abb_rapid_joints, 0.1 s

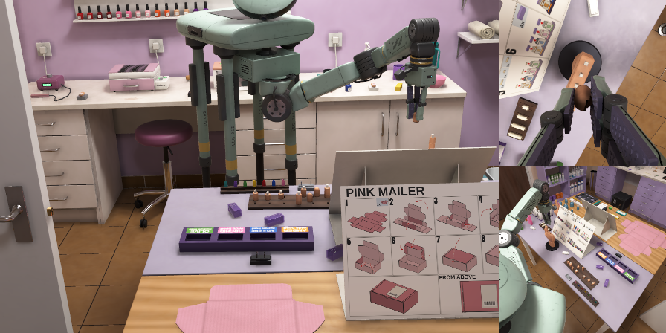R joints -50 114 72 65 73 115 77, 771 138 290, 0 -1 -100, -99 15 0, 16. Torso joints 600. Base. Camera 1973 -1147 830, -80 47 -38, 52 86 -4
MoveAbsJ [-50.2,114.0,72.5,64.7,73.4,115.0,76.7], vmax, fine, tool0;
g_MoveTo 15.9;
Set_torso [599.9];
Set_base [0.0,0.0,0.0];

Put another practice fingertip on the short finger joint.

MoveAbsJ [-46.8,116.2,77.1,53.1,75.0,115.2,93.5], vmax, fine, tool0;
g_MoveTo 0.0;
Set_base [0.1,0.2,0.0];
